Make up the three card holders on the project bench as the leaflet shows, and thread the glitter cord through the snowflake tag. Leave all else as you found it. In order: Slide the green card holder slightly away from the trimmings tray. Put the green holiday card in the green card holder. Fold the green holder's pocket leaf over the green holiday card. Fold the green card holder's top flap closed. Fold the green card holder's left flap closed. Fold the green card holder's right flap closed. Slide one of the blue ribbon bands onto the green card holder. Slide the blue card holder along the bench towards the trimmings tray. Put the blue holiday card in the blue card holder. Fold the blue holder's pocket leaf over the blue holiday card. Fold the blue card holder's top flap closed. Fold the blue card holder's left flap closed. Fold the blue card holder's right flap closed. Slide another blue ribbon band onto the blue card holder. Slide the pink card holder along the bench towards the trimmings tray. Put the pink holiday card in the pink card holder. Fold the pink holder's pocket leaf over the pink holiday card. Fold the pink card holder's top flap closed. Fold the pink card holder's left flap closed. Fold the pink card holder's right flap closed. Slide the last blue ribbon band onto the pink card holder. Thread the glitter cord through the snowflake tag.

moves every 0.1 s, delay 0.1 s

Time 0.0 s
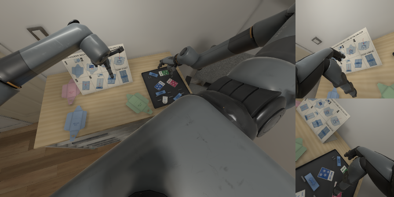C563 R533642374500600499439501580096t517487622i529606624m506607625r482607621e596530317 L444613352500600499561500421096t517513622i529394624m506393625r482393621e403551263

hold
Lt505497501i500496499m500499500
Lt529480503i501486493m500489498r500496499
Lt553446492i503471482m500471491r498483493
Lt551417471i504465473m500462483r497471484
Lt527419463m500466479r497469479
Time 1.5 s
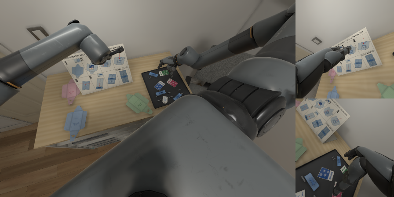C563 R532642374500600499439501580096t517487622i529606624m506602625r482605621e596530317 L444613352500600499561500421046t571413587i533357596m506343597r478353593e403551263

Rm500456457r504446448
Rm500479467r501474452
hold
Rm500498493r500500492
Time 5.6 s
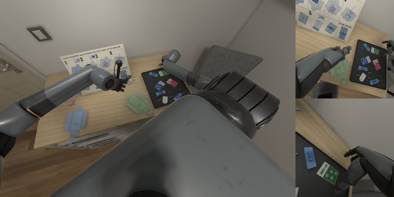C563 R540668412516599507476497597071t517487622i529605624m506544575r487540566e579601307 L486632332585552509550426455046t571413587i533357596m506343597r478352593e400572252

L533492480467455440500e502541463
L517495487462452440500e505539460
L501504490458451442500e508537457
L489516490455451445500e511534456
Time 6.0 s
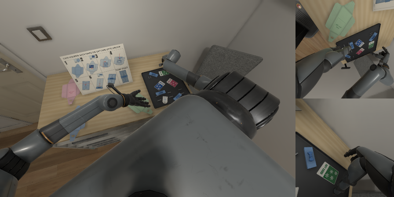C563 R540668412516599506476497597071t517487622i529605624m506544575r487540566e579601308 L501628326577489563476404512046t571413587i533357596m506343597r478352593e400589237

L482529485453452448500
L481540478454454453500
L482547471457458459500
L486548465460462465500e514517463
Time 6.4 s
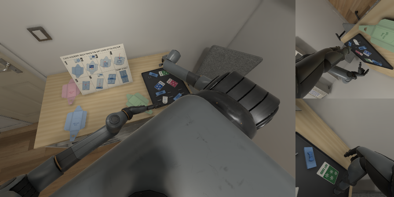C563 R540668412516599507476497597071t517487622i529605624m506544575r487540566e579601308 L492640320509515598407467514046t571413587i533357596m506343597r478352593e405602218

L491545462464466471500e512511470
L495539463470471477500e511508476
L498531467476478483500e509506480
L500522475483485489500e506504487
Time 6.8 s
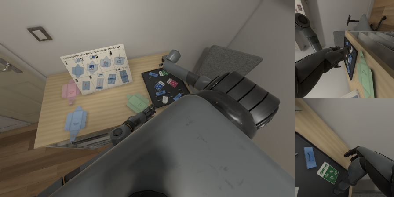C563 R540668412516599507476497597071t517487622i529605624m506544575r487540566e579601308 L487662304481567572406508468046t571413587i533357596m506343597r478352593e411608204

L501512485490491494500e504502493
L501504494e502501498
hold
L500500500500500500500
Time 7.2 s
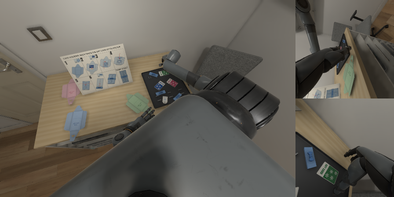C563 R540668412516599507476497597071t517487622i529605624m506544575r487540566e579601308 L487668295480581556413511452046t571413587i533357596m506343597r478352593e413609200

hold
R500500500t500502501i499494502
R500507500t500507502i499487502 L499500503498497500500
R500515500t500511502i499484499 L497501507496492499500
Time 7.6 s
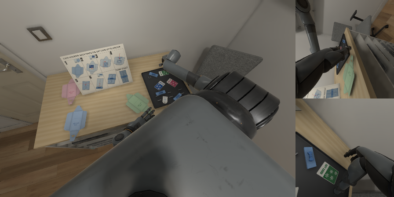C563 R540668412516599507476497597068t517488622i529602624m506544575r487540566e579601308 L487669295479581555413511451046t571413587i533357596m506343597r478352593e413609200

R500523500t500510501 L496503513492485498500
R501527500t500511499i499491491 L495504516488480498500
R501523500t500510493 L495503518485477498500
R500514500t500510491i500497495 L496502518484475498500
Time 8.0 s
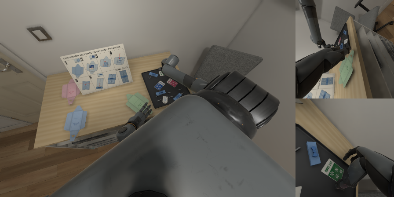C563 R540679412516599506476498597046t517502623i527585620m506544575r487540566e575604308 L485670301470588536428505430046t571413587i533357596m506343597r478352593e418612204

R499507500t500511499i499493498m500500499r500500499 L496501516484474498500
Rt500498502i500500499m500500501r500500501 L496501515485474499500
Rt500500498m500500501 L497501514485475499500e532506525
R501500500500500499500t500505497i500497500m500500499r500500499 L496501512485475498500e531503526
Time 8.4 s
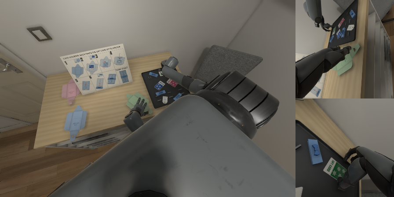C563 R539681412516599507476497597036t517509620i527581616m506544575r487540567e572605308 L482671307465594501461486409046t571413587i533357596m506343597r478352593e431618214

R501500500t500499497i500501500m500500499r500501500 L495502511486475499500e530502523
Rt500501500i500497499r500500499 L495505509488476499500e528500521
Rt500507500i499492498m500500498r500500498 L496509506491482499500
Rt500499499i500501500m500500501r500500501 L497512504494488500500
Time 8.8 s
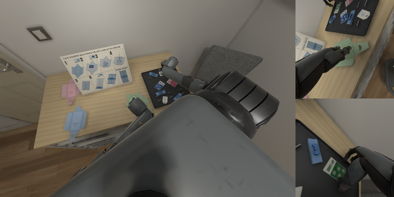C563 R540681412517598507476498597035t517510617i527580616m506544574r487540566e572605308 L481673310473591470495467406046t571413587i533357596m506343597r478352593e444618224

Rt500498497i500505500r500500501 L498511502497494500500
L499509500500498500500
L499506500
Ri500501500
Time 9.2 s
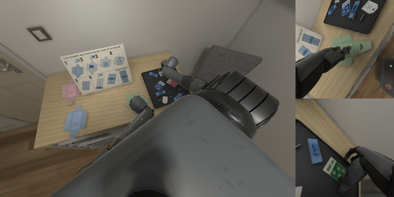C563 R540681412517598507476498597036t517510615i527583615m506544575r487540567e572605308 L480678310476590464503463407046t571413587i533357596m506343597r478352593e449618227

hold
hold
L501500499
L501502497
L501503496
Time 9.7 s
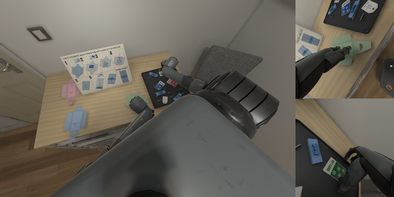C563 R540681412517598507476498597037t517510614i527583615m506544575r487540567e572605308 L480678310476590464503464407046t571413587i533357596m506343597r478352593e449618227

L502504496
L502504496
L501505497
L500505498
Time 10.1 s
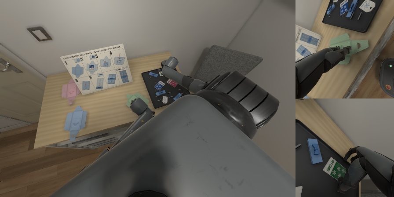C563 R540681412517598507476498597037t517510614i527583615m506544575r487540567e572605308 L481680309476590464503464407046t571413587i533357596m506343597r478352593e449618226

L500505499
L500506500
L500506500
L500505500
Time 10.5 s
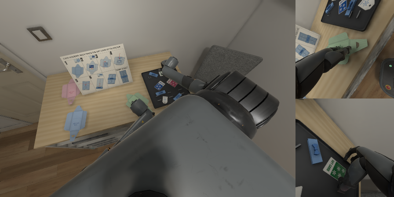C563 R540681412517598507476498597037t517510614i527583615m506544575r487540567e572605308 L481683308476590464503463407046t571413587i533357596m506343597r478352593e449618226

L500505500
L500500500i501496494
hold
Li501495493
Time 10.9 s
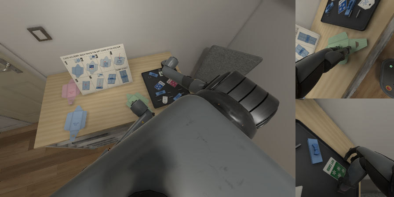C563 R540681412517598507476497597037t517510614i527583615m506544575r487540567e572605308 L481683309476590465503464407047t571413587i534356595m506343597r478352593e449618226

Li500498497
Li500499499
hold
hold
L500501499
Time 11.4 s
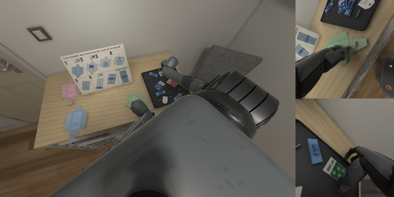C563 R540681412517598507476498597037t517510614i527583615m506544575r487540567e572605308 L481683308476590464503464407048t571413587i534353592m506343597r478352593e449618226

L500502500
L500502500
hold
Lm500501501
hold
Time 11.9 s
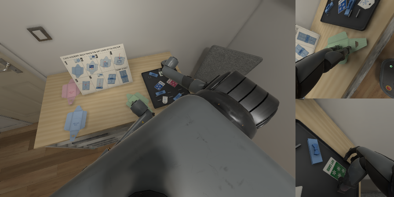C563 R540681412517598507476498597037t517510614i527583615m506544575r487540567e572605308 L481684309476590465503464407048t571413587i534354592m506343596r478352593e449618226

hold
L498501498499501500500m500501502
L496502497499503500500
L493502494500506500500i500501501
L490502491499509500500m500502503
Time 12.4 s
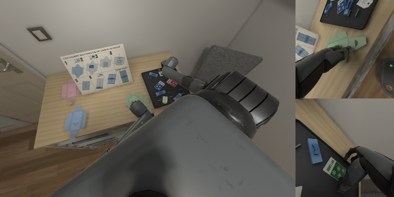C563 R540681412517598507476498597037t517510614i527583615m506544575r487540567e572605308 L480684308475590466500464407049t571413587i534353592m506342595r478352593e448618225

L487502490499511500500m500502503
L485502490499513500500
L485502490498513500500m500503504
L485501491498513500500
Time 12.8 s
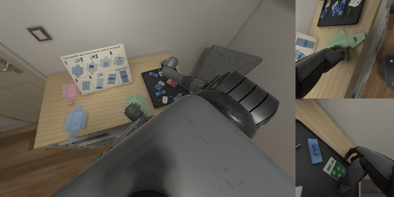C563 R540681412517598507476498597037t517510614i527583615m506544575r487540567e572605308 L475684304469591471483465408048t571413587i534354592m506342596r478352593e441619220

L485501491498513500500
L486502491498513501500m500503504
L486502491498513501500i500501501
L486502492498512501500
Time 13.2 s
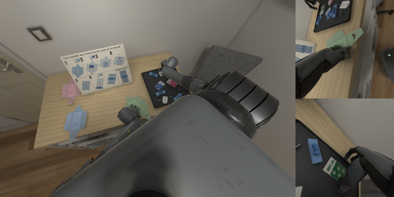C563 R540681412517598507476498597037t517510614i527583615m506544575r487540567e572605308 L469684301464591478465465413048t571413587i534354592m506343596r478352593e433618216

L486502493499512501500m500504504
L487502494498512501500
L490501495498509501500
L493501496498506500500
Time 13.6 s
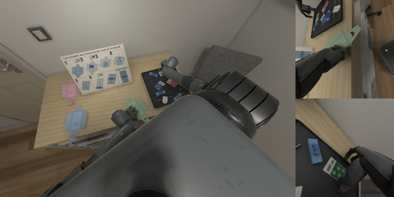C563 R540681412517598507476498597037t517510614i527583615m506544575r487540567e572605308 L463684299461591485451465420047t571413587i534354592m506344597r478352593e425615213

L496502498498504500500i500500501m500503504
Lm500503505
hold
Lm500502503
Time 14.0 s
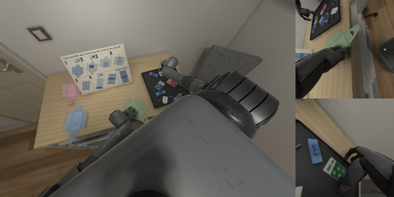C563 R540681412517598507476498597037t517510614i527583615m506544575r487540567e572605308 L462684298461591486447465423047t571413587i534354593m506344598r478352593e423614212

L499502499
L498502500498501501500
L497502501498503502500
L494502502498507502500i500500499m500502502
L491502504498510501500
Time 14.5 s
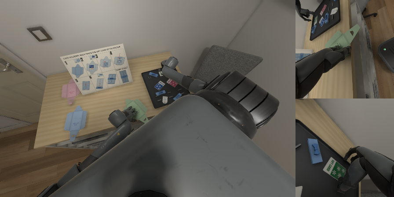C563 R540681412517598507476497597037t517510614i527583615m506544575r487540567e572605308 L461684299460591487446465424047t571413587i534354593m506344598r478352593e422614213

L489502505498512501500i500499499m500501502
L489502506499513501500i500499498
L489502507499514501500
L489501507498514501500i500499497
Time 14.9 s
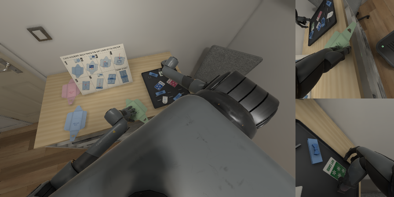C563 R540681412517598507476498597037t517510614i527583615m506544575r487540567e572605308 L457684301458591494433465434048t571413587i534354593m506343597r478352593e417611215

L490501507498513502500i500497496
L491502508499513502500i500497495
L493502506499510501500m500502502
L495502504499507501500i500501500
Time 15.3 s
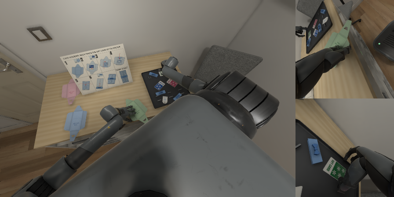C563 R540681412517598507476498597037t517510614i527583615m506544575r487540567e572605308 L454684305458591503422465449048t571413587i534353591m506343597r478352593e412607219

L497502502499504501500i500500501
L498501500
hold
Lm500502503
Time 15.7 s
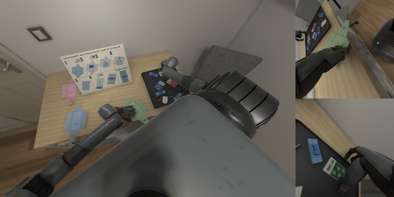C563 R540681412517598507476498597037t517510614i527583615m506544575r487540567e572605308 L452684306458591505418465454048t571413587i534354592m506343597r478352593e411606221

hold
L498502501499502502500
L497502502499504502500
L496502504499507501500
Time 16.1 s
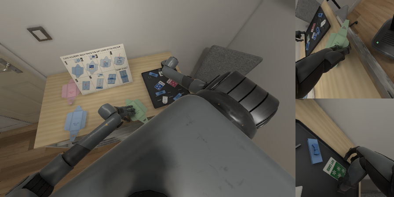C563 R540681412517598507476497597037t517510614i527583615m506544575r487540567e572605308 L452684307458591506418465456048t571413587i534353592m506343596r478352593e411606221

L494503507499510501500i500501501
L493503509499512502500
L493502510499513502500
L494502511499514502500m500503504
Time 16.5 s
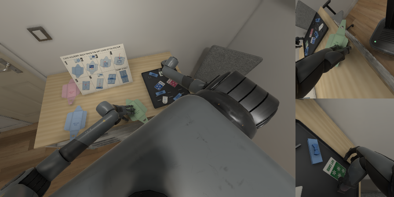C563 R540681412517598507476497597037t517510614i527583615m506544575r487540567e572605308 L450684310460591512412465468048t571413587i534354592m506343596r478352593e409603225

L494502511499514502500i500501502
L495502511499513502500
L496502510499512502500
L496502508499510502500m500504505
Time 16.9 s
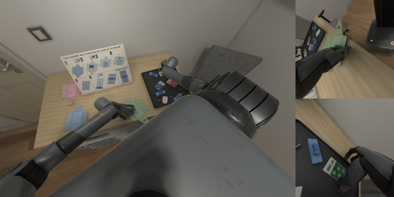C563 R540681412517598507476497597037t517510614i527583615m506544575r487540567e572605308 L448684315463591520407465486048t571413587i534353592m506343596r478352593e407599231

L497502506499507502500e500493512
L498502503499504502500
Li500502502
L498502500500501502500
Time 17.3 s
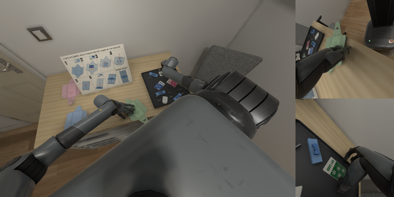C563 R540681412517598507476498597037t517510614i527583615m506544575r487540567e572605308 L448685318465591523406466494048t571413587i534354592m506344597r478352593e407597236

hold
Li500501501
L498501500m500503504
L498499500
L498494499
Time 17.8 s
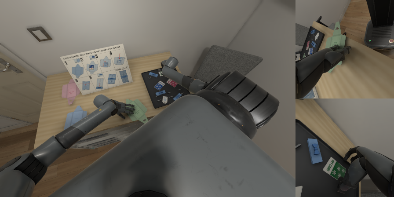C563 R540681412517598507476498597037t517510614i527583615m506544575r487540567e572605308 L448684318465591523406466495047t571413587i534355593m506344597r478352593e406597236

L499489499i500499500
L506486494501497502500i500499499m500499500
L514486487502493502500m500498497
L523490478504489503500m500498497
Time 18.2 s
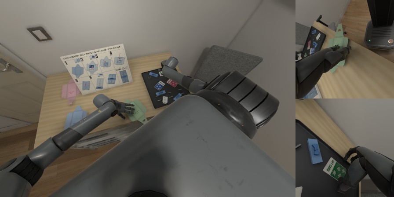C563 R540682412517598506476498597037t517510614i527583615m506544575r487540567e573605308 L450680315463590523407464491046t571413587i534354593m506345600r478352593e405596234

L531495471506486503500
L536498467506484503500m500497496
L539500466506483503500
L540501467507482503500
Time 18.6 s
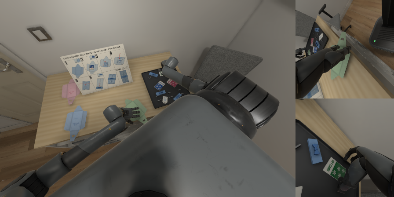C563 R540681412517598507476498597037t517510614i527583615m506544575r487540567e572605308 L463677303454586520413461469046t571413587i534354593m506346601r478352593e409604223

L541501468507482503500
L538503472507485503500
L532506476506487502500
L521511482504491502500
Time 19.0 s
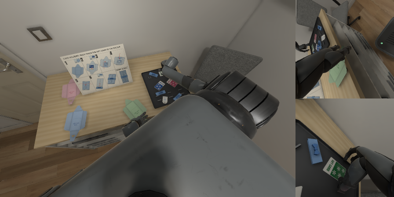C563 R540681412517598507476498597037t517510614i527583615m506544575r487540567e572605308 L480678289446583516426463444047t571413587i534354593m506345599r478352593e422614211

L509514489502496501500
L498513493
L490510493500503500500
L485505494500507500500
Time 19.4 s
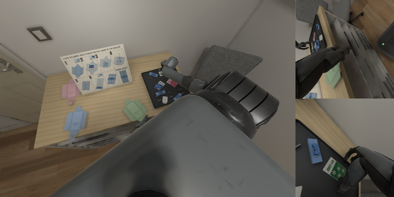C563 R540681412517598507476498597037t517510614i527583615m506544575r487540567e572605308 L483683284444582515430464439047t571413587i534354593m506345599r478352593e428617206

L481501494500509500500
L480500495500510500500
L480500497500511500500
L480500498499512500500
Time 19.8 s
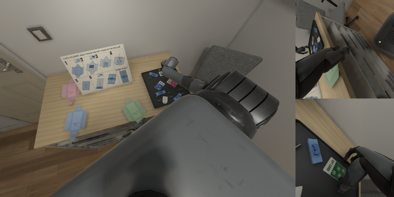C563 R540681412517598507476498597037t517510614i527583615m506544575r487540567e572605308 L475684282447582523422464449047t571413587i534354593m506345599r478352593e420613203

L479500499500512500500
L480500500500511500500
L482500500500510501500
L484500500500509500500
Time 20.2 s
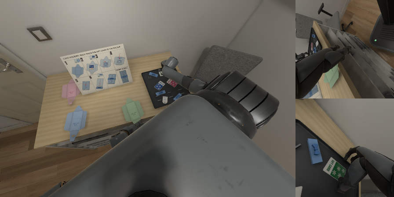C563 R540681412517598507476498597037t517510614i527583615m506544575r487540567e572605308 L466684282452582532414464464047t571413587i534354593m506345599r478352593e409606203

L487500500500508500500
L490500501500506500500
L493500501500503500500
hold
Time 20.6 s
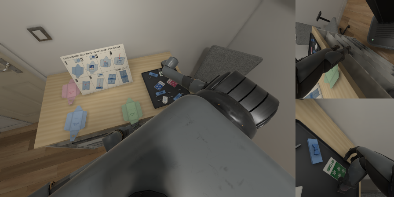C563 R540681412517598507476498597037t517510614i527583615m506544575r487540567e572605308 L461684282456582537411464473047t571413587i534354593m506345599r478352593e403601204

hold
L500500500
R500501499
R499503498500501500500 L500500500500501500500
R498505497
R498505498500501501500
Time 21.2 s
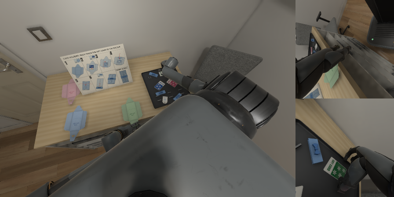C563 R540682411517598506477498597037t517510614i527583615m506544575r487540567e572605308 L461684283456582538411464474047t571413587i534354593m506345599r478352593e402600204

R498505498
R499505499
R500505500
R500505500
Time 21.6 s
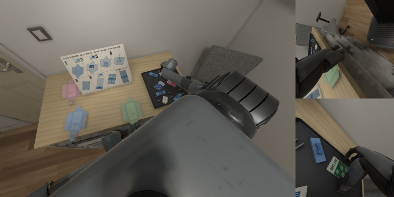C563 R539684410516599506478497597037t517510614i527583615m506544575r487540567e571606307 L461684283456582538410464474047t571413587i534354593m506345599r478352593e402600204

R500506500
R500506500
R500505500
R500505500
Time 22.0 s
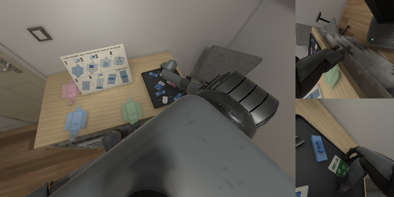C563 R539687411516599506478497597037t517510614i527583615m506544575r487540567e569607307 L461684282456582538410464474047t571413587i534354593m506345599r478352593e402600204

R500500499
hold
R501500501
hold
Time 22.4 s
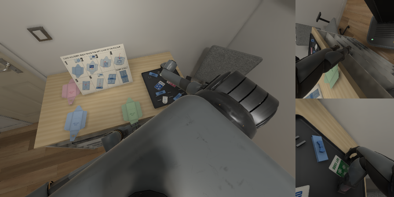C563 R539687410516599506478498597037t517510614i527583615m506544575r487540567e569607308 L461684283456582538410464474047t571413587i534354593m506345599r478352593e402600204

hold
hold
R500502499
R501503497t500503496i500497496
